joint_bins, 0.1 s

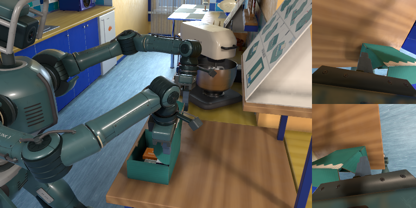R joints 95 24 -76 72 -81 95 -128, 547 -82 159, 0 27 -96, -4 -96 -27, 0. L joints 110 35 -104 68 119 -87 29, 563 198 159, -1 -26 -97, -5 -97 26, 0. Torso joints 329. Base. Camera 672 -836 658, -19 89 -42, 98 21 1

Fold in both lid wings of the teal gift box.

128 127 128 127 128 128 128 0 128 128 128 129 128 128 128 0 128 128 128 128
